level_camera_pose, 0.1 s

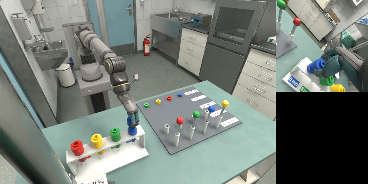R -36 419 405, 0 100 0, 41 0 -91, 32, tips 13 17 104, 17 62 105, 4 62 105. Base. Camera 595, -2 58 82, 100 3 0
R491605351500600500541500409032t500500500i500500500m500500500 B500500500

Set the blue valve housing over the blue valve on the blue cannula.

R491606351500600500539500408017t501512498i500492498m500496499
